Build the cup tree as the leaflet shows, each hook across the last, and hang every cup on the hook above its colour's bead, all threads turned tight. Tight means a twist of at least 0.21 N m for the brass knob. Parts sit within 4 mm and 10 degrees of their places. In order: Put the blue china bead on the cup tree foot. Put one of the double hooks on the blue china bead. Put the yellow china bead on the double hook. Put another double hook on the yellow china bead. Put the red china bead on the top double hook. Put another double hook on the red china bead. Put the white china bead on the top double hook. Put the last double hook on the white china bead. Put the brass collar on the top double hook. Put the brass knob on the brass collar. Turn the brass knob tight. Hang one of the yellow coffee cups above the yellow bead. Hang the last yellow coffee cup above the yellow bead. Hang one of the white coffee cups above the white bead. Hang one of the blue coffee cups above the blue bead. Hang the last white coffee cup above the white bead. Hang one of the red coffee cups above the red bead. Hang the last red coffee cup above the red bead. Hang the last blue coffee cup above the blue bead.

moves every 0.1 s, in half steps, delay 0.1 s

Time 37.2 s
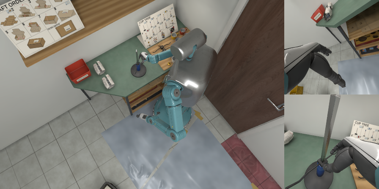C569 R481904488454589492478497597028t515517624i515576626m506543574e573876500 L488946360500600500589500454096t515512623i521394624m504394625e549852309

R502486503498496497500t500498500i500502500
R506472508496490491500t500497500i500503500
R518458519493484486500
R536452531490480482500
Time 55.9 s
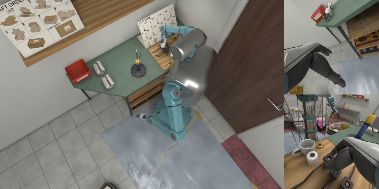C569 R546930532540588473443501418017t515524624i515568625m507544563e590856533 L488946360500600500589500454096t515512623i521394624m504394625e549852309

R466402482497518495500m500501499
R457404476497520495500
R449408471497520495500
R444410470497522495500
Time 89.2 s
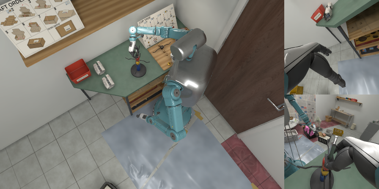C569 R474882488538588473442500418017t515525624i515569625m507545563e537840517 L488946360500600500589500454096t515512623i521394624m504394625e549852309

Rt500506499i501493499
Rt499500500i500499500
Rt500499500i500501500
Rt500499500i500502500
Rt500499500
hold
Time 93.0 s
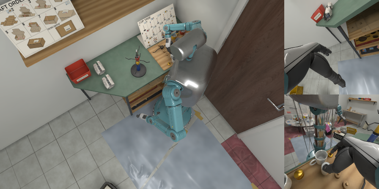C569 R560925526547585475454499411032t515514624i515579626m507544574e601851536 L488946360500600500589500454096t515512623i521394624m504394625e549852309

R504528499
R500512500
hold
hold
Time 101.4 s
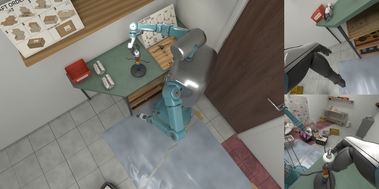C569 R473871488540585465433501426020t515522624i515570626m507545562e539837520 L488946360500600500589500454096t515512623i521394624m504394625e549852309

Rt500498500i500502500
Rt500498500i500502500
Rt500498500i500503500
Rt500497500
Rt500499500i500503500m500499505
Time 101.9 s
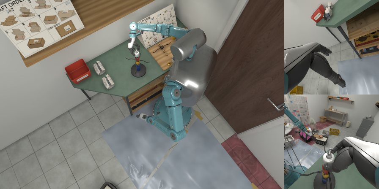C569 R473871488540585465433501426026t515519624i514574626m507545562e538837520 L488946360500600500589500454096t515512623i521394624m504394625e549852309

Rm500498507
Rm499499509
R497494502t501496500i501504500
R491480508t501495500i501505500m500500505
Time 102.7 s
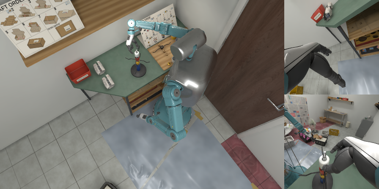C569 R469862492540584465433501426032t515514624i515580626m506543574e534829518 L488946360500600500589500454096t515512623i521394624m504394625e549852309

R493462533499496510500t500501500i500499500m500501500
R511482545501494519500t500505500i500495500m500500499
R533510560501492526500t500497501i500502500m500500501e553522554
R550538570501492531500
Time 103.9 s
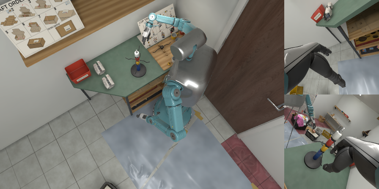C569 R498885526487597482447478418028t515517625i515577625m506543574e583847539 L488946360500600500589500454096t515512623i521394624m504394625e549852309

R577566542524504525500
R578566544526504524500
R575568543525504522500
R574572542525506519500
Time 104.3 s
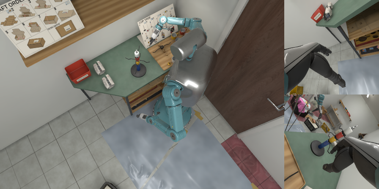C569 R514898536469595500448483416028t515517625i515577625m506543574e605845540 L488946360500600500589500454096t515512623i521394624m504394625e549852309

R571574541524506518500
R571576541524504518500
R567582539526502517500
R562586535527504515500
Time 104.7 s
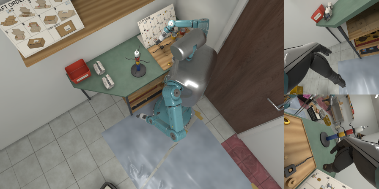C569 R528914545457589517447490416028t515517625i515577625m506543574e619845535 L488946360500600500589500454096t515512623i521394624m504394625e549852309

R549584527524504515500
R535578520521502513500e515542461
R522564512518502509500
R511546505513500505500
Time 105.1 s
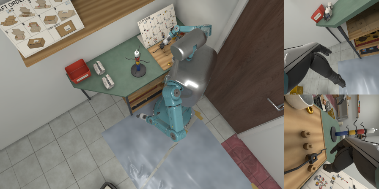C569 R535930550450581531446498416028t515517625i515577625m506543574e623853527 L489946360500600500589500454096t515512623i521394624m504394625e549852308

R504528502507500503500
R500512500
hold
R500500500
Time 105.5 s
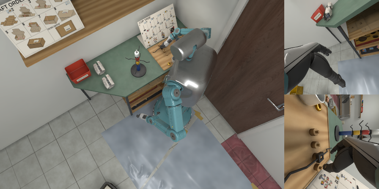C569 R536933550449579533446500416028t515517625i515577625m506543574e622856525 L488946360500600500589500454096t515512623i521394624m504394625e549852308

hold
R500502500
R500510500501500502500
R501520502
R501528502
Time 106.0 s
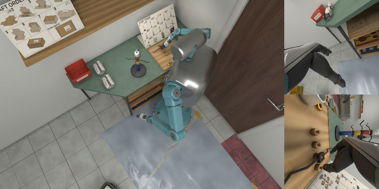C569 R536935550448579534446500416028t515517625i515577625m506543574e622858523 L488946360500600500589500454096t515512623i521394624m504394625e549852308

R500532500
R499530498
R500524500
hold
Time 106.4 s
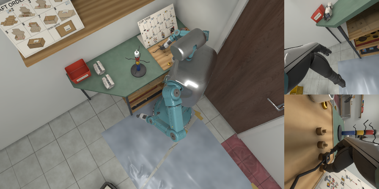C569 R536941550448579534446500416028t515517625i515577625m506543574e618862521 L488946360500600500589500454096t515512623i521394624m504394625e549852308

R500504500
hold
Rt500506500i500496500
hold
Ri500496500
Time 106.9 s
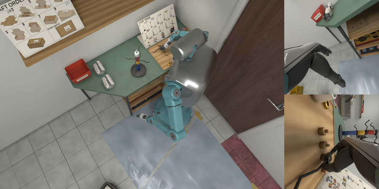C569 R536942550448579534446500416023t515521625i515574625m506543574e618862521 L488946360500600500589500454096t515512623i521394624m504394625e549852308

Rt500505500i500496500
Rt500505500i500496500
Rt500501500i500496500
Rt500501500i500499500
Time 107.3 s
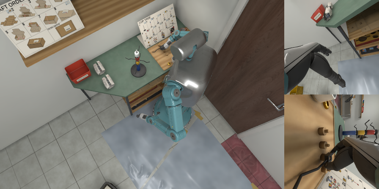C569 R536942550448579534446500416019t515523625i515571626m506543574e618862521 L488946360500600500589500454096t515512623i521394624m504394625e549852308

Rt500506498i500495499m500500499
Rt501512497i501490498m500500497
Rt501514496i501487497
Rm500500497
Ri501487497m500500497
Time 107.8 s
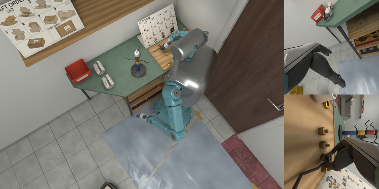C569 R536942551448579534446500416016t516526624i515571625m506543571e618862521 L488946360500600500589500454096t515512623i521394624m504394625e549852308

Rt500512497m500500497
Ri502487497m500500497
hold
R500496500m500500497
R500484500
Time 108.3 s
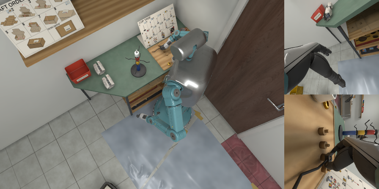C569 R536942550448579534446500416016t515526624i516571625m506544568e618862521 L488946360500600500589500454096t515512623i521394624m504394625e549852308

R500466500m500500497
R497444499499502498500
R492428498496502498500e528448534
R479412495493504497500m500501498e522436543
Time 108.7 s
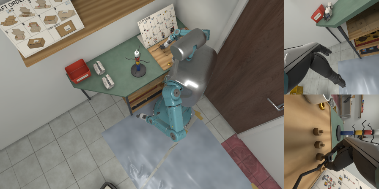C569 R536933550449579534445500417016t515526624i516571625m506544564e623855525 L488946360500600500589500454096t515512623i521394624m504394625e549852308

R469402490491504497500e512432547
R460400484489504495500e502430549
R456400481491506497500e491434547
R452400482491506497500e486434543
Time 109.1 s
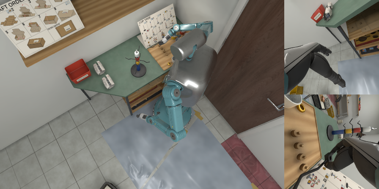C569 R529914548453583530442497419016t515526624i516571625m506545563e624840536 L488946360500600500589500454096t515512623i521394624m504394625e549852309

R451400480491506497500
R449402479492506496500
R448404477492506496500
R446404474492506496500
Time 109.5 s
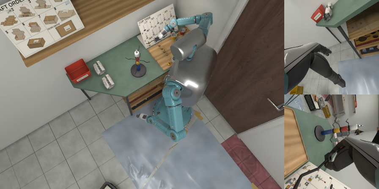C569 R519893543457586528438494421016t515526624i516571625m506545563e619830542 L488946360500600500589500454096t515512623i521394624m504394625e549852309

R443404473491508494500
R444406470491510494500
R442410467492510496500
R442414460494512494500
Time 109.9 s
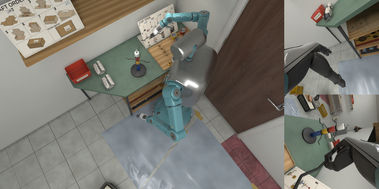C569 R508874537462589525434493425016t515526624i516571625m506545563e609833544 L488946360500600500589500454096t515512623i521394624m504394625e549852309

R439418452496516493500
R437424441499520496500
R437434431501524497500
R441448419506526498500
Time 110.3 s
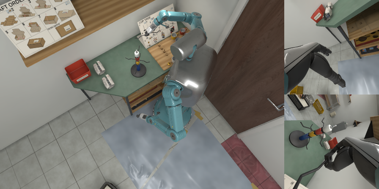C569 R495857527469591528425495434016t515526624i516571625m506545563e589838545 L488946360500600500589500454096t515512623i521394624m504394625e549852309

R442458411509528499500
R445468404513530501500t502512498
R450476401515530504500
R454486399516530506500
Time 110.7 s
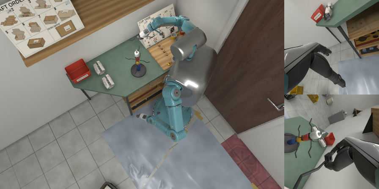C569 R484849508477588541413500451017t515526624i516570625m506545563e563840537 L488946360500600500589500454096t515512623i521394624m504394625e549852309

R455494400516528506500
R463506416516526506500
R473518439516522506500
R485524464511516505500
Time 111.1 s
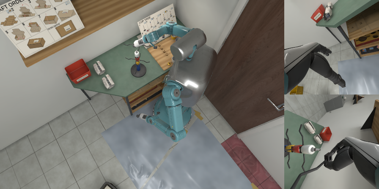C569 R475849490483582555405501469016t516526625i516570625m506545563e543841522 L488946360500600500589500454096t515512623i521394624m504394625e549852309

R495524482508510504500
R498516494
hold
hold
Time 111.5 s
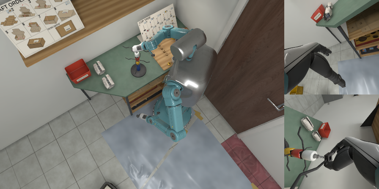C569 R474853487484578560403500476016t516526625i516570625m506545563e541843519 L488946360500600500589500454096t515512623i521394624m504394625e549852309

hold
R503500501495498496500
R503502501493498493500
R503506501493496493500
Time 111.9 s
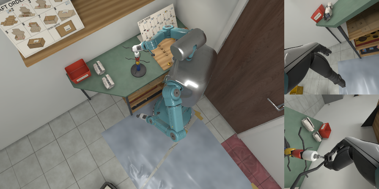C569 R475853487486580558403501475016t516526625i516570625m506545563e542843520 L488946360500600500589500454096t515512623i521394624m504394625e549852308

R503510501494496494500
R501516502495498496500
R501522502
R500526500
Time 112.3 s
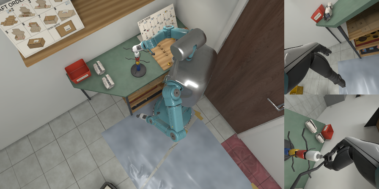C569 R475857487487583555404503473016t516526625i516570625m506545563e543844520 L488946360500600500589500454096t515512623i521394624m504394625e549852308

R500526500
R500526500
R500526500
R500518500
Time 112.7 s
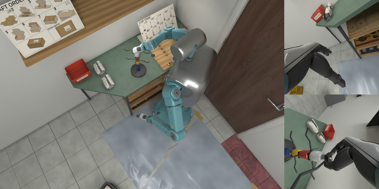C569 R475862487487583555404503473016t516526625i516570625m506545563e545847520 L488946360500600500589500454096t515512623i521394624m504394625e549852308

R500510500
R500510500
R500512500
R502510499
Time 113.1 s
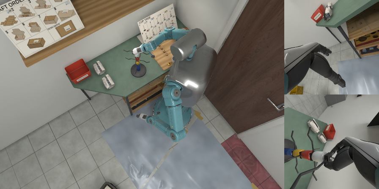C569 R475865487487583555404503473016t516526625i516570625m506545563e546848520 L488946360500600500589500454096t515512623i521394624m504394625e549852308

R502504499
hold
hold
Rt500506499i500493499
Rt500499500i500499500
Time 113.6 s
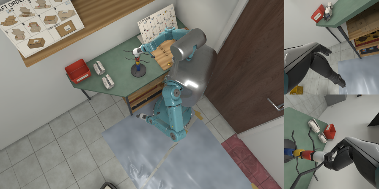C569 R475865487487583555404503473016t516526625i516570625m506545563e547848520 L488946360500600500589500454096t515512623i521394624m504394625e549852309

R500500500i500501500
Rt500499500i500502500
Rt500499500
hold
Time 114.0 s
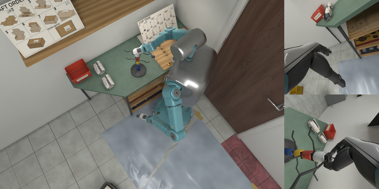C569 R475865487487583555404503473020t516524625i515573625m506545563e547848520 L488946360500600500589500454096t515512623i521394624m504394625e549852309

R501492494t500494500i500504500m500500501
R503480486t499493500i500505500m500499506
R504466478m500498507
R507456471i500501500m500499507
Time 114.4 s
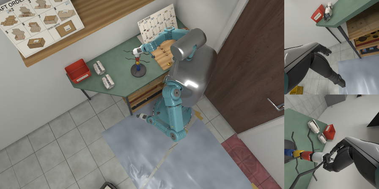C569 R476862484487583555404503473027t515518625i515577625m506543568e544847519 L488946360500600500589500454096t515512623i521394624m504394625e549852309

R511450473497496499500m500500506
R520448484494490494500
R538458506489482491500
R559474530484476487500e545482559
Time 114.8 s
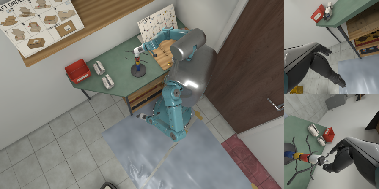C569 R480852481486585550406505466028t515517625i515577625m506543573e542844519 L488946360500600500589500454096t515512623i521394624m504394625e549852309

R578496551482474483500m500500501e579484585
R587512565481474482500e605494584
R590530565479474480500
R588540563479474480500
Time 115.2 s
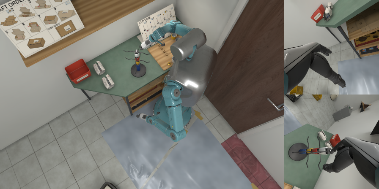C569 R497854492489593536415510448028t515517625i515577625m506543574e562843535 L488946360500600500589500454096t515512623i521394624m504394625e549852309

R585548558478474478500
R582552551477476480500e627500528
R580560543475478478500e615500514
R578568537477478477500
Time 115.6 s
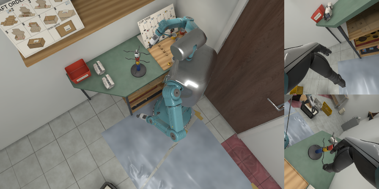C569 R515865502498598519428511432028t515517625i515577625m506543574e589843542 L488946360500600500589500454096t515512623i521394624m504394625e549852308

R575576529477478477500
R569584521477480480500
R565590514478482481500
R562594506481484482500
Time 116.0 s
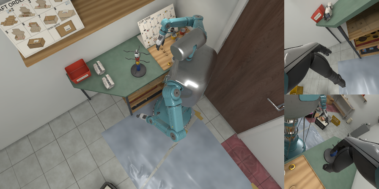C569 R530882507511599503441509420028t515517625i515577625m506543574e605841542 L488946360500600500589500454096t515512623i521394624m504394625e549852308

R559598501482486483500
R555600499483488485500
R549602498486488486500
R544602494486490486500
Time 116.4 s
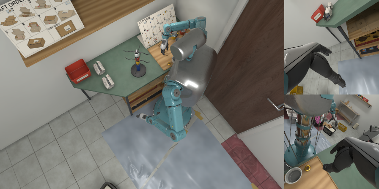C569 R542903506522597492449504414028t515517625i515577625m506543574e610844539 L488946360500600500589500454096t515512623i521394624m504394625e549852308

R540604492487490487500
R536606493489492491500
R529600493491494494500
R520588494
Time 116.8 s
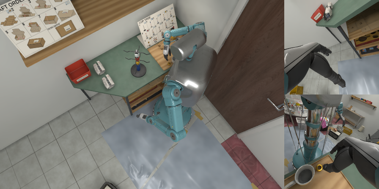C569 R550924505530594484454500411028t515517625i515577625m506543574e609854533 L488946360500600500589500454096t515512623i521394624m504394625e549852308

R512570497
R504550499503500501500
R502530499
hold
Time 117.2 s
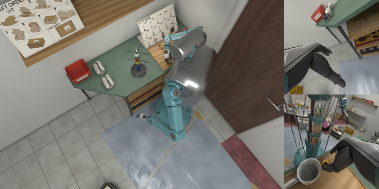C569 R552936504531594484455500411028t515517625i515577625m506543574e607859529 L488946360500600500589500454096t515512623i521394624m504394625e549852308

hold
hold
hold
R499512503
R499524503
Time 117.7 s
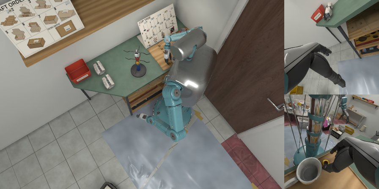C569 R552936504530594485455500411028t515517625i515577625m506543574e607859529 L488946360500600500589500454096t515512623i521394624m504394625e549852308

R498534501
R498540501
R500536500
R500526500
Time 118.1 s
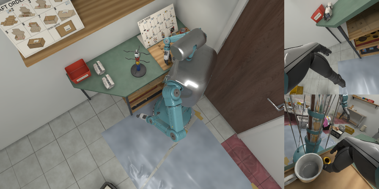C569 R552944504530594484455500411028t515517625i515577625m506543574e604863526 L488946360500600500589500454096t515512623i521394624m504394625e549852308

R500514500
R500506500
hold
Rt500504500i500497500
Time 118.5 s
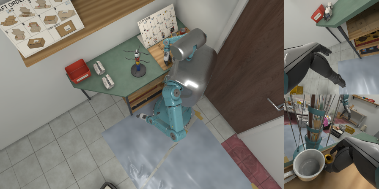C569 R552946504530594485455500411028t515517625i515577625m506543574e603863525 L488946360500600500589500454096t515512623i521394624m504394625e549852308

Rt500506500i500495500
Ri500495500
Rt500505500i500495500
Rt500505500i500495500
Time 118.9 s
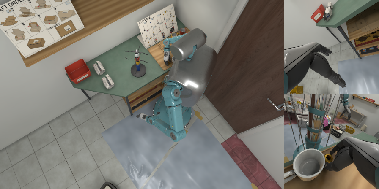C569 R552946504530594485455500411020t515523625i515572625m506543574e603863525 L488946360500600500589500454096t515512623i521394624m504394625e549852308

Rt500505500i500495500
Rt500505500i500495500
Rt500503499i500496499
Rt500508498i501492498m500500498
Rt501513496i502487496m500500497
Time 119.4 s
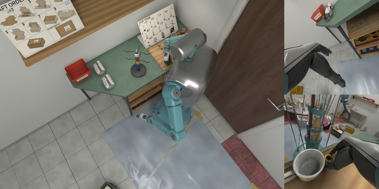C569 R552946504530594485455500411016t515525625i515569626m506543574e603863525 L488946360500600500589500454096t515512623i521394624m504394625e549852308

Rt501514496m500500497
Rt501514496i501487496m500500497
Ri501487497m500500497
Rm500500497
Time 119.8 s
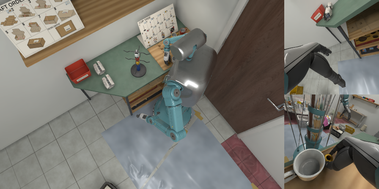C569 R552946505530594485455500411014t515527624i515568625m507543570e603863525 L488946360500600500589500454096t515512623i521394624m504394625e549852308

Rm500500497
hold
R500490500m500500497
R500476500
